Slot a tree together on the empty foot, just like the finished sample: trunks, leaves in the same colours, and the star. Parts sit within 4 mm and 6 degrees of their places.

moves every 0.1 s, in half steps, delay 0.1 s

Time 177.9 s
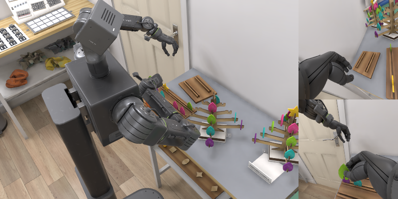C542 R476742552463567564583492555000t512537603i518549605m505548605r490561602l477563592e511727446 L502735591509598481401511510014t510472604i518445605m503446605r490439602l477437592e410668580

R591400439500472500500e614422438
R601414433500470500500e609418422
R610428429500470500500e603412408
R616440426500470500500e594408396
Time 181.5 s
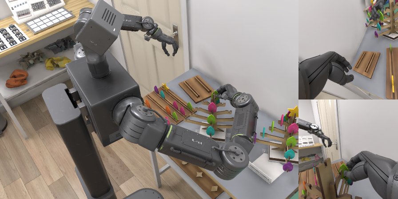C542 R549734504438567541535477591000t513537603i518550605m505548605r490561602l477563592e540703396 L502735591509598481401511510014t510472604i518445605m503446605r490439602l477437592e410668580

R499514497e497508505
R497510496e498506504
Re500504504
hold
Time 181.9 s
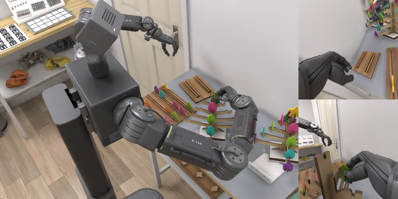C542 R549737503438567541535477591000t513537603i518550605m505548605r490561602l477563592e540705396 L502735591509598481401511510014t510472604i518445605m503446605r490439602l477437592e410668580

hold
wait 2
Rt497486502i500506500m501507500
Rt497483501m501506499
Ri499506500m501506499
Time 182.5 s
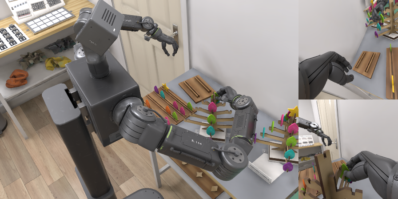C542 R549737503438567541535477591001t513536603i518551605m505550605r490561602l477563592e540705396 L502735591509598481401511510014t510472604i518445605m503446605r490439602l477437592e410668580

R498498499t498492500i500503500m499504500
Rt500502500i500499500m498501501
Rt500505500m498499501
Rt501506500
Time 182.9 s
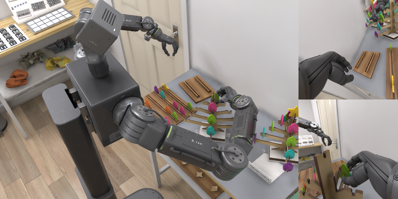C542 R549737503438567541535477591022t510522604i518556605m505556605r490561602l477563592e540705396 L502735591509598481401511510014t510472604i518445605m503446605r490439602l477437592e410668580

R499498497
hold
hold
R515488490 L482500486
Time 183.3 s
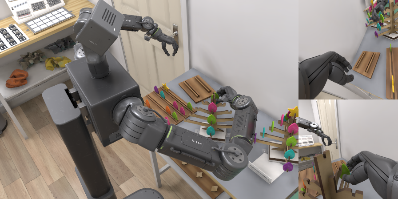C542 R549737504438567541535477591014t510528604i518554605m504554605r490561602l477563592e540705397 L502735591509598481401511510014t510472604i518445605m503446605r490439602l477437592e410668580

R531480480 L467502473
R558478467499500497500 L449508464495494497500
R577480453497500494500 L444514461488486496500
R586486428491502486500 L447522467479476493500
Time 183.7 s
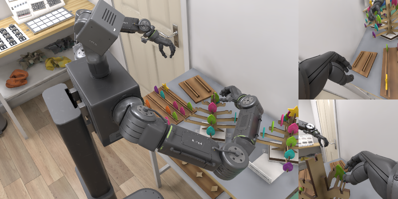C542 R555735501438567541535477591014t510528604i518554605m504554605r490561602l477563592e540704396 L497736587510598480401511509014t510472604i518445605m503446605r490439602l477437592e405668579

R582490401486506479500e505460453 L456526477472470492500
R569494378482508475500e498452427 L466530487468466492500
R555494362479508471500 L472532492466464491500
R541496354476508469500 L477534497464462490500
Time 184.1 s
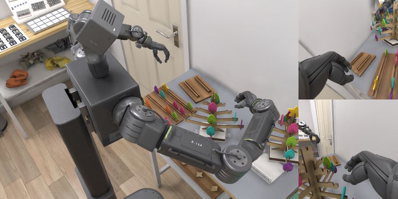C542 R568733485448576538536480591014t510528604i518554605m504554605r490561602l477563592e541699390 L490740583518593468402515491014t510472604i518445605m503446605r490439602l477437592e396671577

R531500351475508466500 L478534499464462490500
R518508351476508469500 L476532499464460490500
R504520355476506469500 L474528498466460491500
R484536367478506473500 L469522495466460491500
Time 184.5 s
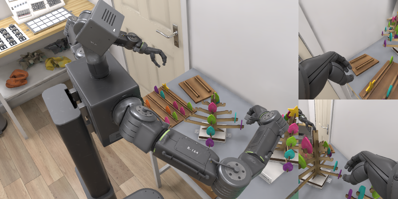C542 R574734462464589529537485592014t510528604i518554605m504554605r490561602l477563592e536691373 L488745583530584456407516467014t510472604i518445605m503446605r490439602l477437592e393673576

R469546384481504476500 L464514490467462489500
R465548400486504484500 L459510487465462488500
R469542413490502488500 L456512486465462488500
R482530427 L449518480469466490500
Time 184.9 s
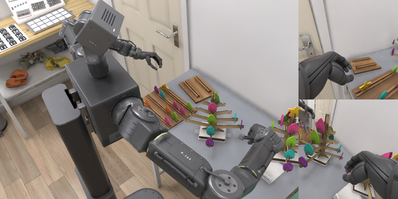C542 R570741443477595521538489592014t510528604i518554605m504554605r490561602l477563592e527684359 L483748581545573449417513446014t510472604i518445605m503446605r490439602l477437592e389674573

R493518440 L445526475474470493500e471498487
R499510459 L440532473482480495500e478496491
L440538473e485492494
L445534475e492494498
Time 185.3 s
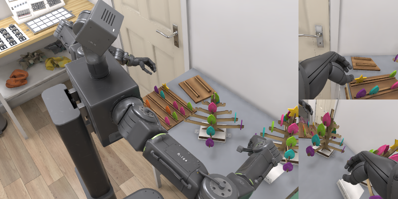C542 R569745434479596520538490592014t510528604i518554605m504554605r490561602l477563592e523681354 L474751577556564447427508432014t510472604i518445605m503446605r490439602l477437592e384674571

L456528481
R498498499 L471518487
hold
hold
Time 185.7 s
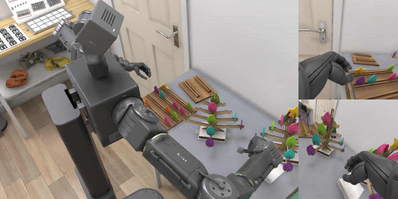C542 R569745434478596519538490592014t510528604i518554605m504554605r490561602l477563592e522681354 L468756574557563447428508431014t510472604i518445605m503446605r490439602l477437592e383673570

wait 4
L498500499
R497500501
hold
L498500499
hold
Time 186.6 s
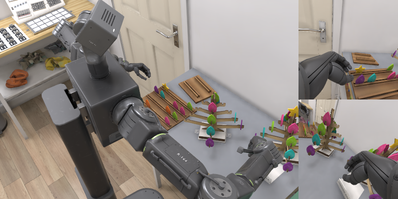C542 R569745434478596519538490592014t510528604i518554605m504554605r490561602l477563592e522681354 L467756574556563447427507432014t510472604i518445605m503446605r490439602l477437592e383673570

hold
L507510490
L518524483
L531538471
L538548466499500502500
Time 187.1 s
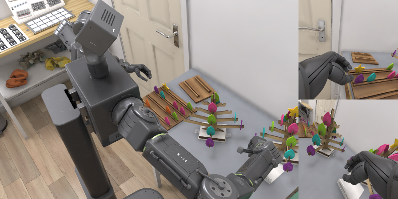C542 R569745434478596519538490592014t510528604i518554605m504554605r490561602l477563592e522681354 L469758573556563447427507432014t510472604i518445605m503446605r490439602l477437592e384674571

L536552467
L529552470
L520544479
L512536486
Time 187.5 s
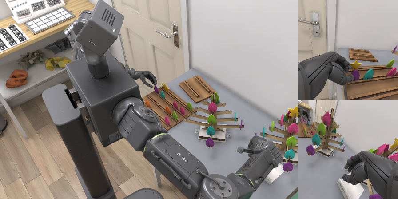C542 R569745434478596519538490592014t510528604i518554605m504554605r490561602l477563592e522681354 L475767568556563446427507432014t510472604i518445605m503446605r490439602l477437592e393679575

L505522491
hold
hold
hold
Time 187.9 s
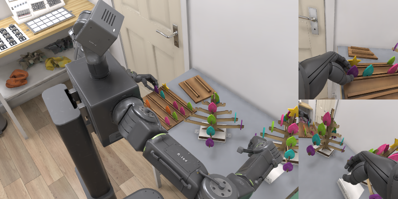C542 R569745434478596519538490592014t510528604i518554605m504554605r490561602l477563592e522681354 L476770567556563447427507432014t510472604i518445605m503446605r490439602l477437592e398682576

hold
Lt501493500i500506500m500507501
hold
Li500506500m500506500
Li500504500
Lt500498500m501503499
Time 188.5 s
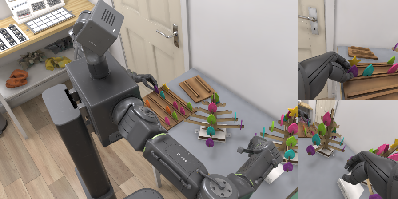C542 R569745434478596519538490592014t510528604i518554605m504554605r490561602l477563592e522681354 L476770566556564447427507432003t511466604i518451605m503451606r490439602l477437592e398682576

Lt500497499m501504498
Lt501495498i500503499m501505497
Lt501494498i500503499m500506497
Lt501492497i499504499m500506497
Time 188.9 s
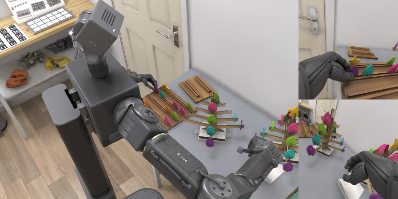C542 R569745434478596519538490592014t510528604i518554605m504554605r490561602l477563592e522681354 L476770567556564447427507432001t511466604i518453606m504453605r490439602l477437592e398682576

Lt502490496m499506497
hold
hold
L498496499
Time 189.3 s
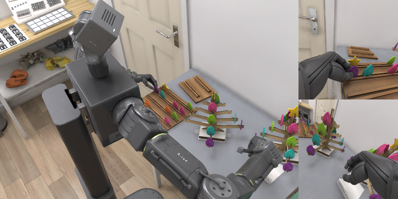C542 R569745434478596519538490592014t510528604i518554605m504554605r490561602l477563592e522681354 L476770566556564447427507432000t512465604i517453606m502453605r490439602l477437592e398682576

L498492499
L498486499
L498484499
L499480497
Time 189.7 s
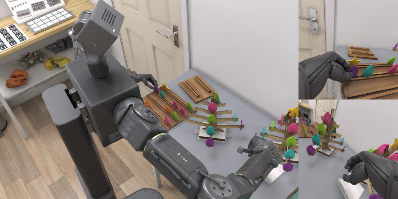C542 R569745434478596519538490592014t510528604i518554605m504554605r490561602l477563592e522681354 L476770567556564447427507432000t512465603i517453606m502453605r489439602l477437592e397681576

L501476494
L509456482
L520434467
L535420442502506501500
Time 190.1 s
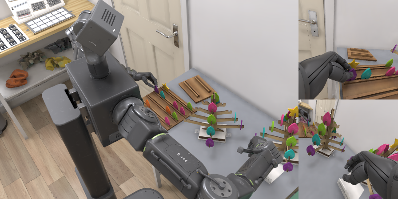C542 R569745434478596519538490592014t510528604i518554605m504554605r490561602l477563592e522681354 L477765565556564447427507432000t512465603i517452606m502453605r489439602l477437592e393678575

L550418418504516500500t499500501i501502499m502499501
L563428398508530502500t498501501
L570440390508540502500i502502499
L571452391508548502500i501503498m502500500
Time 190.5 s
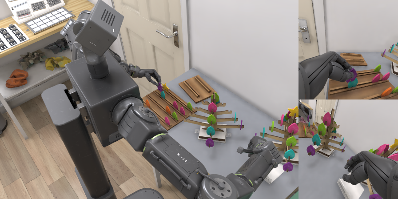C542 R569745434478596519538490592014t510528604i518554605m504554605r490561602l477563592e522681354 L484754555552565445423507436002t512467605i518452606m504452606r490439602l477437592e391676574

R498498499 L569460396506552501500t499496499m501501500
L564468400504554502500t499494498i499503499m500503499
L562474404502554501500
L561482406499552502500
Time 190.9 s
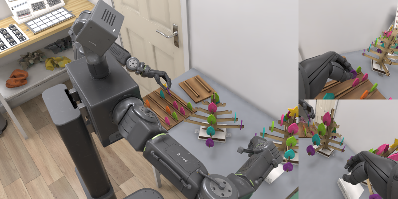C542 R569745434478596519538490592014t510528604i518554605m504554605r490561602l477563592e522681354 L496747536532568435408508463001t511466605i519454605m505452606r490439602l477437592e404678578

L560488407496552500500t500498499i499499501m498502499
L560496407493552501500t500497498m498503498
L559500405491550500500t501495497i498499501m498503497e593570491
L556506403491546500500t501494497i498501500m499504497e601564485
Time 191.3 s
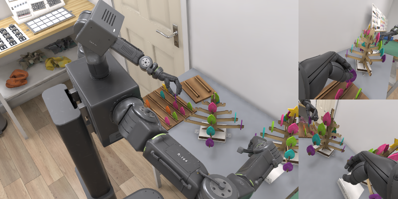C542 R569745434478596519538490592014t510528604i518554605m504554605r490561602l477563592e522681354 L504746523514568428401507488002t510467604i518452606m503453606r490439602l477437592e415684579

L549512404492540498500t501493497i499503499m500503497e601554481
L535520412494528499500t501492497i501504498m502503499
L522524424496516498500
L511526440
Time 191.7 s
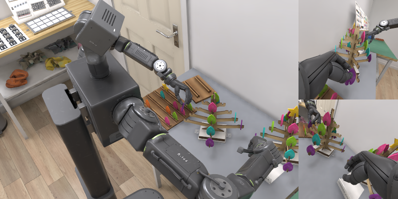C542 R569745434478596519538490592014t510528604i518554605m504554605r490561602l477563592e522681354 L512747508496564423401507511000t511465603i516451606m502454604r489439602l477437592e430693577

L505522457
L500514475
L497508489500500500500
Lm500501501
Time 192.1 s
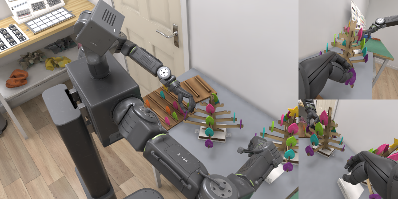C542 R569745433478596519538490592014t510528604i518554605m504554605r490561602l477563592e522681354 L514751500494564423401507514000t512464603i518451606m504453605r489439602l477437592e437696575

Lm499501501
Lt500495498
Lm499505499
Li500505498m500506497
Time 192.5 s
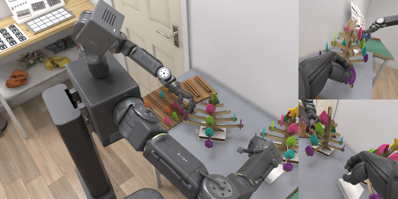C542 R569745434478596519538490592014t510528604i518554605m504554605r490561602l477563592e522681354 L514751500494564423401507514000t512462602i518450606m503451607r489439602l477437592e437696575

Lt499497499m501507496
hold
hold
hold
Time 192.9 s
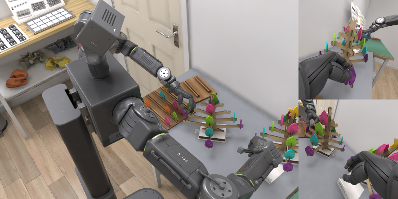C542 R569745434478596519538490592014t510528604i518554605m504554605r490561602l477563592e522681354 L514751500494564423401507514000t512463602i518450606m503453606r489439602l477437592e437696575

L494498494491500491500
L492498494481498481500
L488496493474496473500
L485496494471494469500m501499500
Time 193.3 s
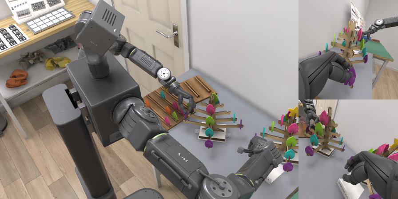C542 R569745434478596519538490592014t510528604i518554605m504554605r490561602l477563592e522681354 L514751499496561421402511513000t512464602i517450605m503454605r489439602l477437592e434701574

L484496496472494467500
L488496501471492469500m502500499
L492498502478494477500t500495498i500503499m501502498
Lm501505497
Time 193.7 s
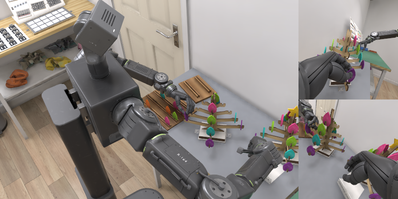C542 R569745433478596519538490592014t510528604i518554605m504554605r490561602l477563592e522681354 L512750498507548413405529508000t511464603i518451605m504451606r489439602l477437592e422716565

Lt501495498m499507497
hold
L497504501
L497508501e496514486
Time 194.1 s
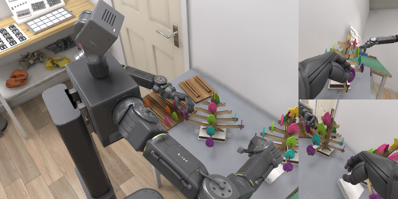C542 R569745434478596519538490592014t510528604i518554605m504554605r490561602l477563592e522681354 L512750498511543410406535505000t511464603i518451605m504452605r489439602l477437592e418720562

L497516501e497516485
L497520501
L497522501
L497522501
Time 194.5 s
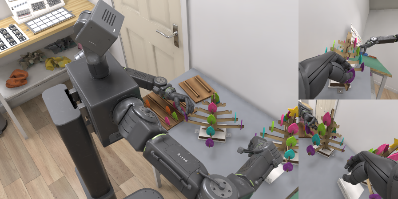C542 R569745433478596519538490592014t510528604i518554605m504554605r490561602l477563592e522681354 L512752498511542410406535504000t511465603i518451605m503453605r489439602l477437592e418722560

L498518499
L500514500
L497510501
L497506501
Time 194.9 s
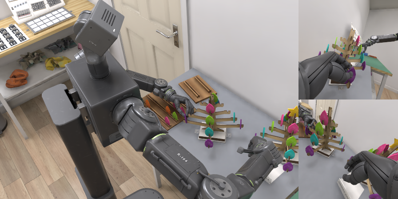C542 R569745434478596519538490592014t510528604i518554605m504554605r490561602l477563592e522681354 L512755498511542410406535504000t512464602i518451605m503453605r489439602l477437592e418724558

hold
hold
hold
hold
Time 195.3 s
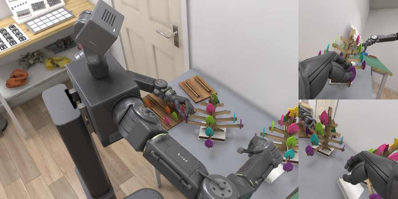C542 R569745434478596519538490592014t510528604i518554605m504554605r490561602l477563592e522681354 L512756498511542410406535504000t513464602i518451605m503453605r489439602l477437592e418724558

L500500500500502500500
L502498501498512499500
L505496503497522501500
L505494503497522501500
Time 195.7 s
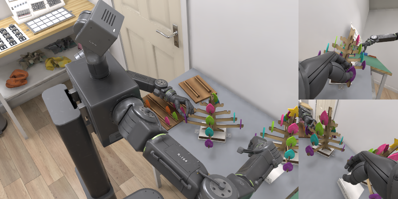C542 R569745433478596519538490592014t510528604i518554605m504554605r490561602l477563592e522681354 L512756498510542410406535506000t513464602i518451605m503453605r489439602l477437592e419725558

L504494502
L500492500
hold
L496492500
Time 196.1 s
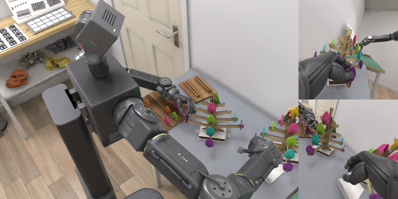C542 R569745434478596519538490592014t510528604i518554605m504554605r490561602l477563592e522681354 L513755499501541409407535514000t513464603i518451605m503453605r489439602l477437592e423724558

hold
hold
hold
hold
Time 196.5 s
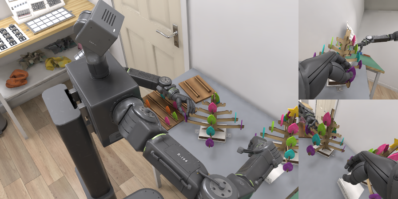C542 R569745433478596519538490592014t510528604i518554605m504554605r490561602l477563592e522681354 L513754499501541409407535514000t512464603i518451605m503453605r489439602l477437592e423724559

hold
L497500501
hold
hold
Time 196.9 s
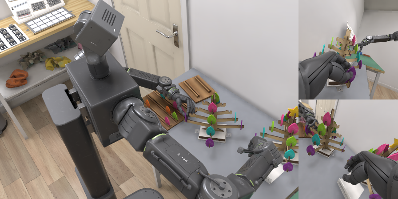C542 R569745434478596519538490592014t510528604i518554605m504554605r490561602l477563592e522681354 L513754499501541409407535514000t512464603i518451605m503453605r489439602l477437592e423724559

L499498502501502512500
L501498503499504522500
L503498504499504522500
hold
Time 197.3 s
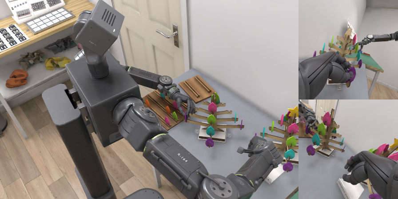C542 R569745433478596519538490592014t510528604i518554605m504554605r490561602l477563592e522681354 L513754499497541409405528516000t512464603i518451605m503453605r489439602l477437592e424723560

L499502502
L497504501
L496506500
L496508500
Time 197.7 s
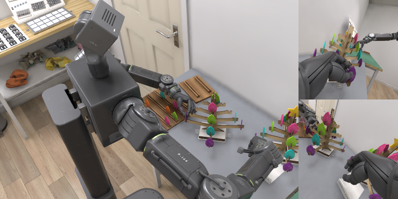C542 R569745434478596519538490592014t510528604i518554605m504554605r490561602l477563592e522681354 L513755499495541409404524516000t512464603i518451605m503453605r489439602l477437592e425721561

L497510501
L497510501
L498508499
hold
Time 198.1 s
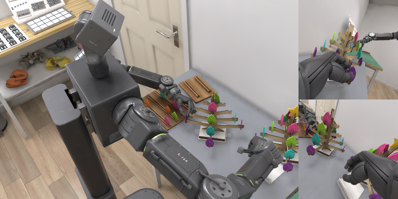C542 R569745433478596519538490592014t510528604i518554605m504554605r490561602l477563592e522681354 L513756499495541409404524516000t512464603i518451605m503453605r489439602l477437592e425722560

hold
L497500501
hold
hold
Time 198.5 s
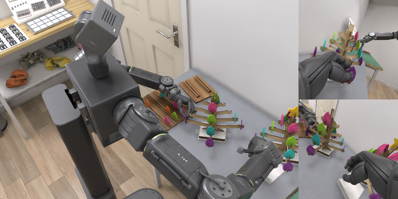C542 R569745433478596519538490592014t510528604i518554605m504554605r490561602l477563592e522681354 L513757499495541409404524516000t512464603i518451605m503453605r489439602l477437592e425722560

Lt496518502i500494500m500493499
Lt496522503
Lt496524502i500494500m501493499
Lt499508500m500495501
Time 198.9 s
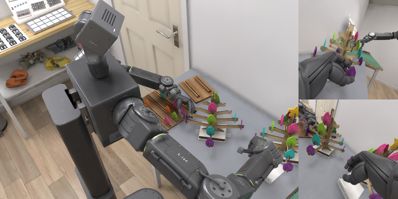C542 R569745433478596519538490592014t510528604i518554605m504554605r490561602l477563592e522681354 L513757499495541409404524516021t509480605i518446605m503448604r489439602l477437592e425722560

Lt501493499i499500500m500498501
Lt501488499i500501500
Lt501489500i500501500m500501501
hold
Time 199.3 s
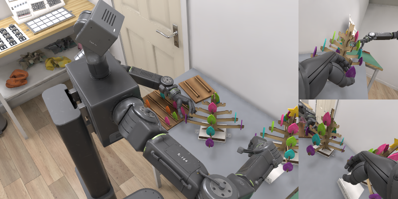C542 R569745434478596519538490592014t510528604i518554605m504554605r490561602l477563592e522681354 L513757499495541409404524516019t509476604i518445605m503445605r489439602l477437592e425722560

Lt501496500
hold
hold
L498492517e502490510
L496484537500498500500e496482516
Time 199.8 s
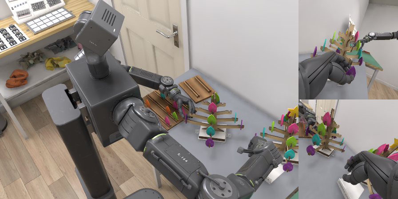C542 R569745433478596519538490592014t510528604i518554605m504554605r490561602l477563592e522681354 L513757499495541409404524516014t510473604i518445605m503446605r489439602l477437592e425722560

L494474562502494501500e484470526
L488468582503488504500e468464531
L478464597503476506500e445454536
L465466604507466508500e420452532
